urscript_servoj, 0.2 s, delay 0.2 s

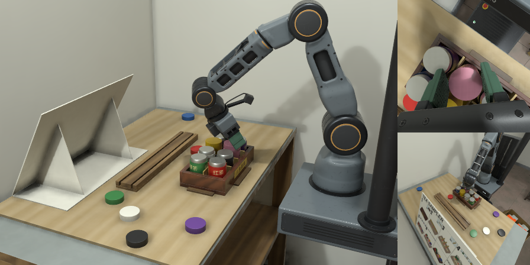R joints -13 16 118 -17 75 -23, 370 17 911, -37 -38 -85, -71 71 0, 51. Torso joints 422. Base. Camera -54 1205 1444, 39 -84 -38, -91 -41 0
servoj([-0.2275, 0.2791, 2.0535, -0.2964, 1.3048, -0.4067])
rq_move(117)
set_torso([0.422])
set_base([0.000, 0.000, 0.0000])

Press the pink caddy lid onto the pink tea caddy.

servoj([-0.2290, 0.2846, 2.0557, -0.2973, 1.2976, -0.4030])
rq_move(79)
set_base([0.000, 0.000, -0.0001])
